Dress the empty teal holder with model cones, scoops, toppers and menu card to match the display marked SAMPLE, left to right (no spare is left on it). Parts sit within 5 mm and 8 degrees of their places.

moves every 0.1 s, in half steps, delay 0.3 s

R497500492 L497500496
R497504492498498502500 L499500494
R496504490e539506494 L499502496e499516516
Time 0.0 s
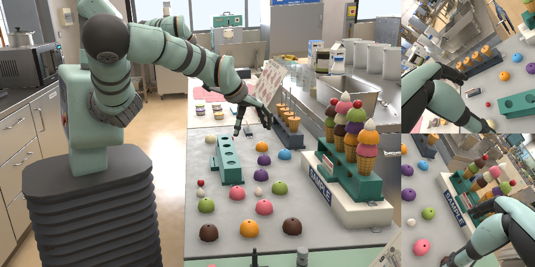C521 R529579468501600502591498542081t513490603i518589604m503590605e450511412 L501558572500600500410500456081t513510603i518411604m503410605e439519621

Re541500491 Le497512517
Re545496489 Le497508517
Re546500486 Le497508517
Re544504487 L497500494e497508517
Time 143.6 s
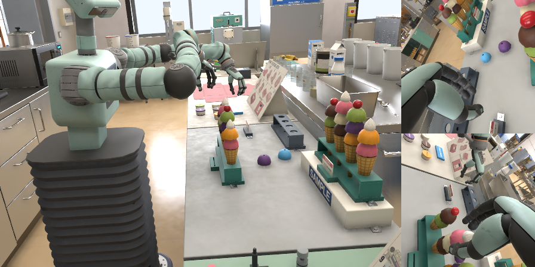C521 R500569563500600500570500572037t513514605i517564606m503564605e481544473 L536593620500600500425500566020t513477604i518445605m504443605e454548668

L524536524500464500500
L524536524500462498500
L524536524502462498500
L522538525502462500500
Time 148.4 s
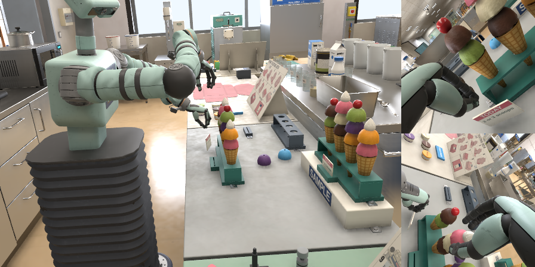C521 R500569563500600500570500572037t513514605i517564606m503564605e481544474 L498620592527596495404527497000t512465603i517459605m504459603e446575668

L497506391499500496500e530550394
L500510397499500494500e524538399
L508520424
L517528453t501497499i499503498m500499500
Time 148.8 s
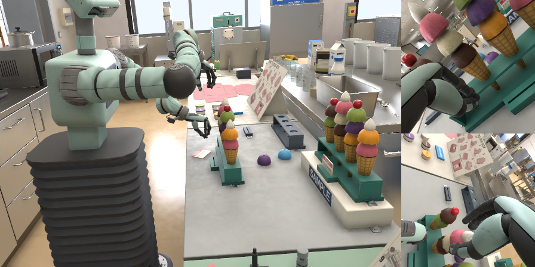C521 R500569563500600500570500572037t513514605i517564606m503564605e481544474 L498622567529596495404529497000t512464603i518460605m503459604e456591647

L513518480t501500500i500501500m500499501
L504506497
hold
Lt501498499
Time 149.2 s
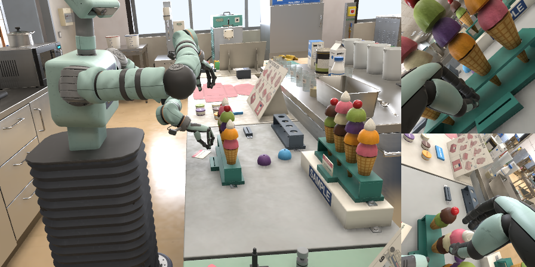C521 R500569562500600501570500572037t513514605i517564606m503564605e481544474 L500627552531595495405531496000t512466603i518460605m503459604e460597629

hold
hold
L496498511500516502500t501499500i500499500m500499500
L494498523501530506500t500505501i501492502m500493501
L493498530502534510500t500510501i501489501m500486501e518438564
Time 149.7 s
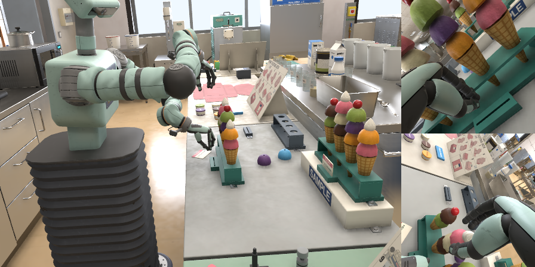C521 R500569562500600500570500572037t513514605i517564606m503564605e481544473 L501627553531595494405531497000t512467604i518460605m503458605e460596629

L495500529504534510500t500511500i501484500m500486500e516436560
L494500527504534510500i499486500e509438555
L492498528504534510500t501504500i499491499e504442552
L492498528505534507500e500444549
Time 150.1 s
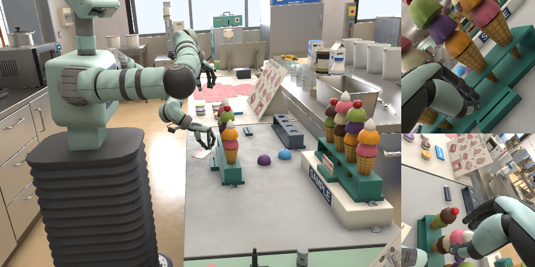C521 R500569562500600501570500572037t513514605i517564606m503564605e481544473 L500628556526596490405527513005t512471604i519455606m503452606e463588638

L494498527505534507500e498444541
L494498527505534507500
L492500526505534507500
L492498526507534507500
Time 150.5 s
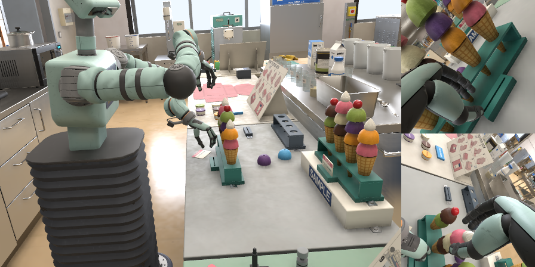C521 R500569563500600501570500572037t513514605i517564606m503564605e481544473 L498628562518598488410521538024t512479604i518442605m503443605e464576650

L494498525507534507500
L494498525507534507500
L494500525507534505500
L494500525509534505500
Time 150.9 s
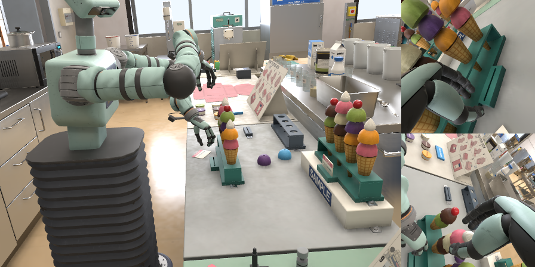C521 R500569563500600500570500572037t513514605i517564606m503564605e481544473 L497629568510599489422515561024t513479604i518442605m503443605e463565657

L494502525509534505500
L494506525509534505500
L492510524509534505500
L491518522509532503500
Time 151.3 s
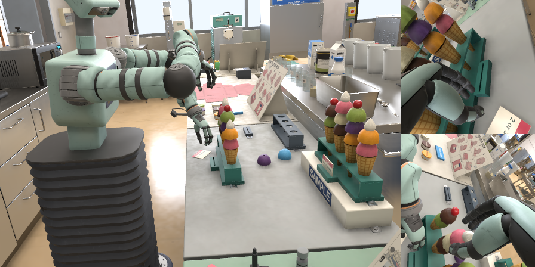C521 R500569563500600500570500572037t513514605i517564606m503564605e481544473 L495629574504600492440508580024t513479604i518442605m503443605e463554659

L493528521508530501500
L496538515508522501500
L497542509506512501500
L496526503
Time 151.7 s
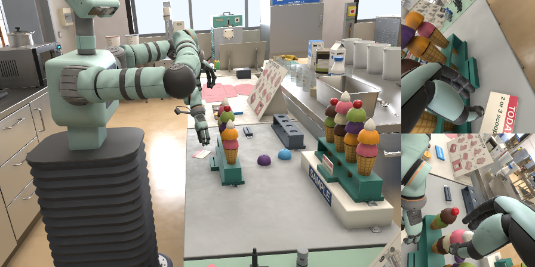C521 R500569563500600500570500572037t513514605i517564606m503564605e481544473 L494633579500600498462502592024t513479604i518442605m503443605e467541654

L496506501
L496498501500500500500
hold
hold
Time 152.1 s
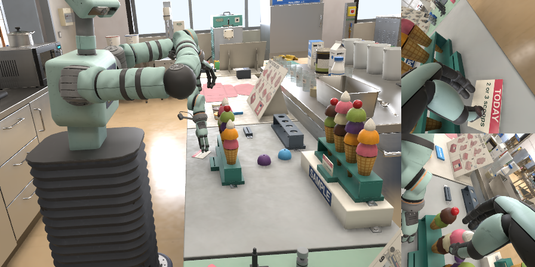C521 R500569563500600500570500572037t513514605i517564606m503564605e481544474 L494641582500600501472499596024t513479604i518442605m503443605e472540647

hold
hold
L496506499498500498500
L494514499496500499500
L496516499494500499500
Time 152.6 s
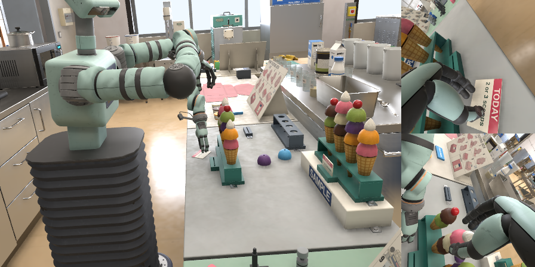C521 R500569563500600500570500572037t513514605i517564606m503564605e481544473 L494641582500600501472499596024t513479604i518442605m503443605e472540647

L496514499493500497500
L496508499
hold
L490506500500492500500
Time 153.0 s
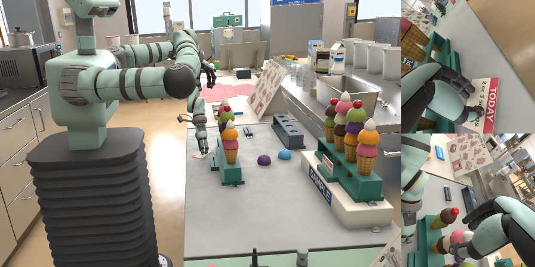C521 R500569563500600500570500572037t513514605i517564606m503564605e481544473 L493643582500600498472502596024t513479604i518442605m503443605e471544649

L484506499498486500500
L480506503498482500500
L478506504498480500500t504502501
L478506504500482500500
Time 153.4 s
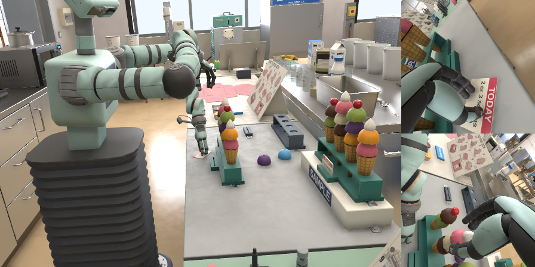C521 R500569562500600501570500572037t513514605i517564606m503564605e481544474 L492644581501600497470503595024t511478604i518442605m503443605e469548652

L478504502500482498500t504504502
L480504501498480498500t504505502
L480506501498480500500t504506502
L478506502500482500500
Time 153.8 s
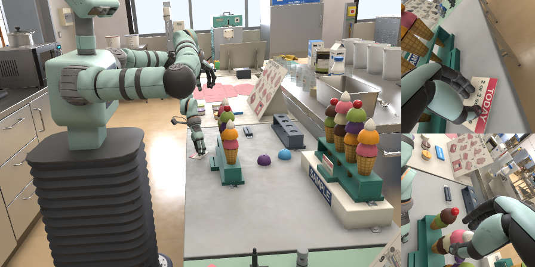C521 R500569563500600500570500572037t513514605i517564606m503564605e481544473 L489644582501600498458503591021t511476603i518442605m503443605e461558661

L478506504500482498500t504507501
L480506501498480498500t504508501
L480506501498480500500
L480506501500482500500t504508501e485524505
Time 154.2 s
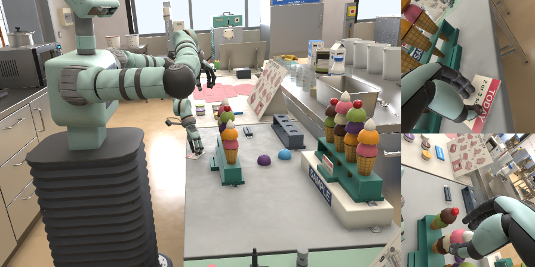C521 R500569563500600501570500572037t513514605i517564606m503564605e481544473 L485644582502600498446503584021t512476604i518442605m503443605e454566665

L480506501500484500500
L482506501500486500500t502507501
L486506500500488498500
L490506500
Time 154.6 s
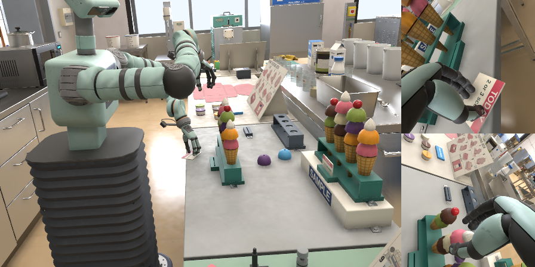C521 R500569563500600500570500572037t513514605i517564606m503564605e481544473 L482644583502600498434503575024t514478604i518442605m503443605e450571667

Lt499499500i500501500m500501500
Lt499492498i500504499m500502499
Lt499486497i500507498m500504499
R499498492500502500500 L498504500i500507498
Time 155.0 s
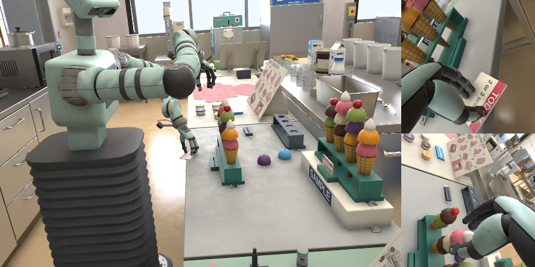C521 R500569563500600500570500572037t513514605i517564606m503564605e481544474 L479644583503600498429503570026t515481604i518442605m503443605e447574668

R496494452500508500500 L500494498
R493490408500516500500 L500476498t499509502i500494502m500496501
R490488388500520500500 L497448496
R487490385500522500500 L495428497500500500500t499510502
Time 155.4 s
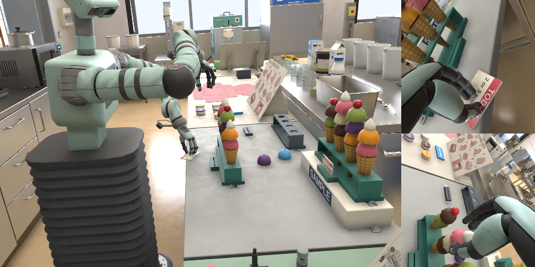C521 R500569562500600500570500571037t513514605i517564606m503564605e481544473 L479644583503600498429503570011t514471602i518448603m503446604e447574668

R491492420498516500500 L498446498
R495496470 L500478500
hold
R501498504
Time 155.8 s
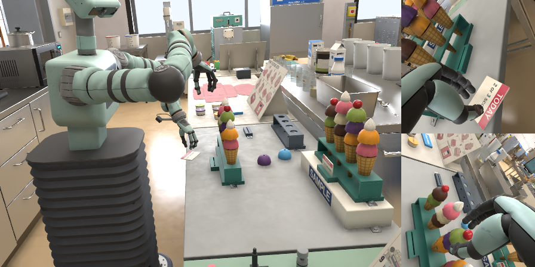C521 R499568540501600501579499561037t513514605i517564606m503564605e472541453 L479635583503600498429504570023t513478604i518443605m503443605e448568670

hold
hold
R493494457500508500500 L495472497
R491492418500514500500 L495454497
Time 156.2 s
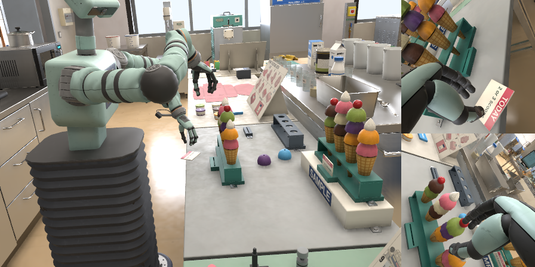C521 R499568537500600500581500559037t513514605i517564606m503564605e470540451 L479632583503600498429503570024t513479604i518442605m503442605e448567670

R490490402500518500500 L495466497502500500500
R490490400500518500500
R492492402500518500500
R493492408500518500500
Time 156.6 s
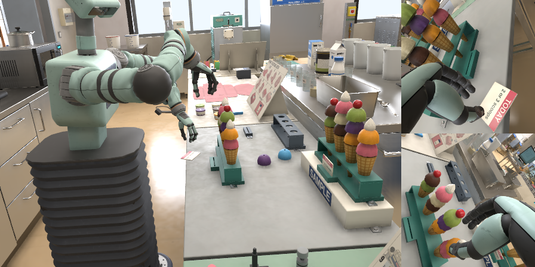C521 R498567528500600500584500554037t513514605i517564606m503564605e465539444 L479628583503600498429504570025t513479604i518442605m503442605e449563670

R494492422498516500500 L498498500
R494492436498512500500
R495494454498508502500
R495494468500506502500
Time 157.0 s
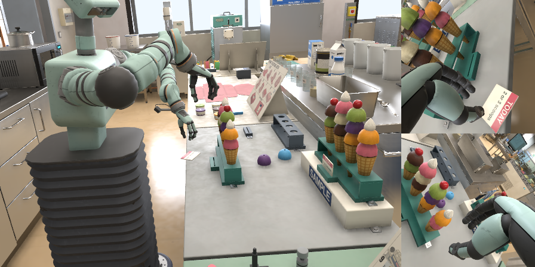C521 R497565507501600501591499542037t513514605i517564606m503564605e447536429 L479626582503600498429503570025t513479604i518442605m503442605e449563670

R497496482500504500500
hold
hold
hold
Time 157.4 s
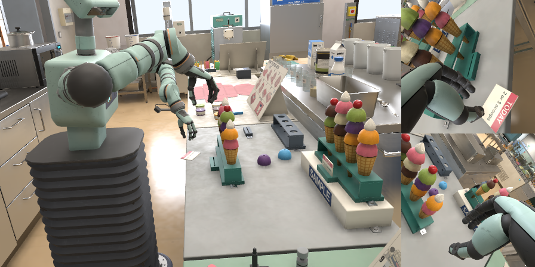C521 R496564496500600501593500536037t513514605i517564606m503564605e437533424 L479626582503600498429503570025t513479604i518442605m503442605e449563670

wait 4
L500498500
hold
L502496500 B499501499
L502496500 B497501498
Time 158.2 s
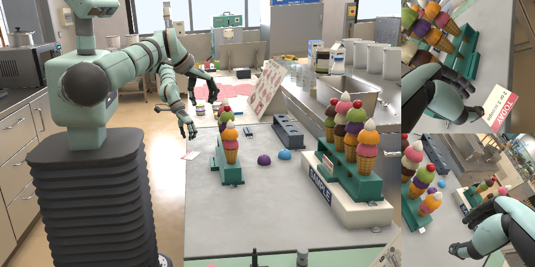C521 R496565495500600500594500535037t513514605i517564606m503564605e436532424 L479626582503600498429503570025t513479604i518442605m503442605e449563670

L502498502500498500500 B497502498
L502498502 B496502497
L504498501 B496502496
L506496499500498498500 B495503496
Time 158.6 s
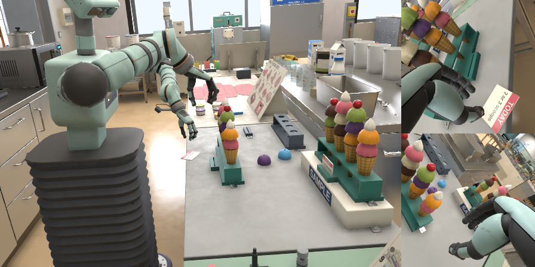C521 R496565495500600500594500535037t513514605i517564606m503564605e435532424 L479626582503600498429503570025t513479604i518442605m503442605e450563670

L510496498 B494504496
L508498501500498500500 B494504495
L508498501500498500500 B493504495
L510498500500498500500 B492504494
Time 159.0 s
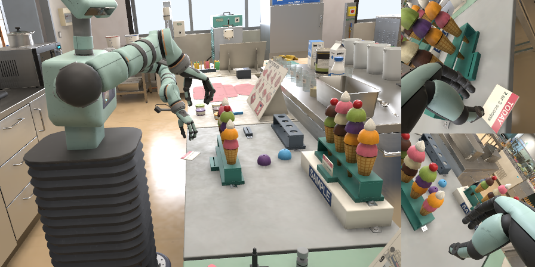C521 R493565495500600500594500534037t513514605i517564606m503564605e432532425 L479626582503600498428503570025t513479604i518442605m503442605e449563670

L512496500500496500500 B492504494
R496496501 L512496498 B491505493
L514498500500498500500 B491505493
L514498502500496498500 B490506492
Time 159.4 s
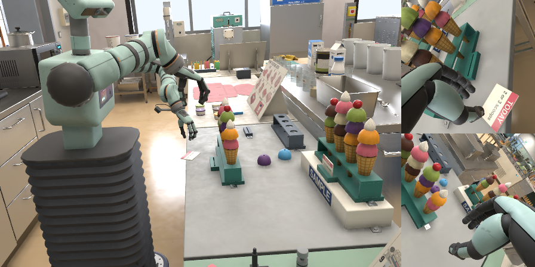C521 R489565495500600500595500532037t513514605i517564606m503564605e427532426 L479626583503600498429503570025t513479604i518442605m503442605e449563670

L516498499 B489506492
L514496500500496500500 B489506492
L516496499500496500500 B489506491
L518498499500496500500 B488507491
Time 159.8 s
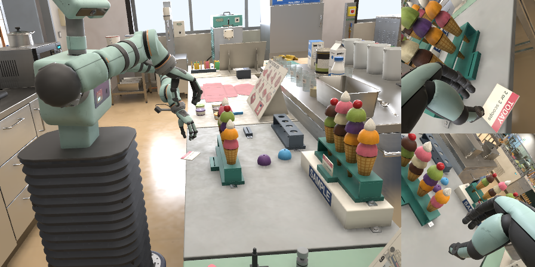C521 R483565495500600500595500530037t513514605i517564606m503564605e420532427 L479626583503600498428503570025t513479604i518442605m503442605e449563670

L518498499500496500500 B488507491
L518496501500496500500 B487507490
L520498499500496500500 B487508489
L520498499500496498500 B487508489
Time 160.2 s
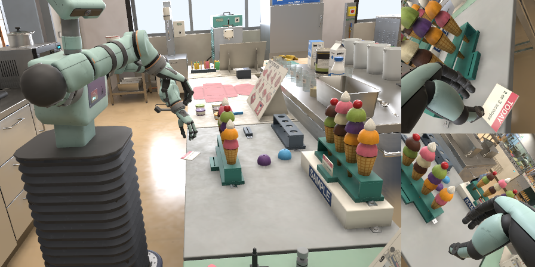C521 R476565496500600500596500528037t513514605i517564606m503564605e412532429 L479626583503600499428503569025t513479604i518442605m503442605e448562670

L520496501500496498500 B486508490
L522496500500494500500 B486508490
L522496498 B486508489
L522498498500496500500 B485508488
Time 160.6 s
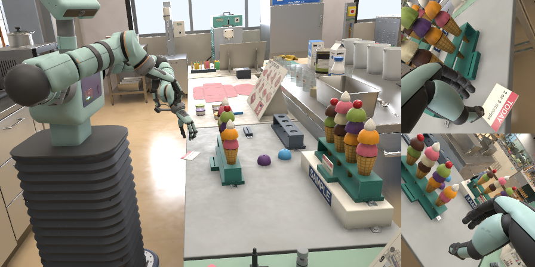C521 R469564496500600500597500525037t513514605i517564606m503564605e402532432 L479626583503600498428503570025t513479604i518442605m503442605e447562670

L522498498500494498500 B485508489
L522496500500494498500 B485508489
L522496500500496500500e509492491 B485509488
L522496500500496500500e509492491 B485509488
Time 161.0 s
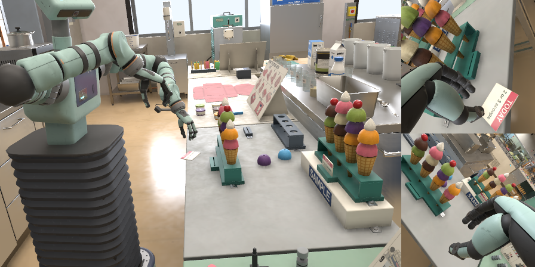C521 R460565497500600500598500521037t513514605i517564606m503564605e392532435 L479626583502600499428503570025t513479604i518442605m503442605e446562670

L524498500500494500500e507498491 B485508489
L522498500e507500491 B485508489
L522496498500496498500e507500491 B485509488
L522498498500494498500 B485509488
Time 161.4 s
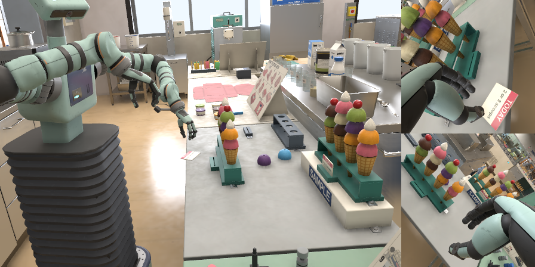C521 R452565499500600500598500518037t513514605i517564606m503564605e381532439 L479626583502600499428503569025t513479604i518442605m503442605e445561670

L522498500500494500500 B485508489
L522496500500496500500 B486508489
L522496498500496500500 B486509489
L522498498500496498500 B486508489
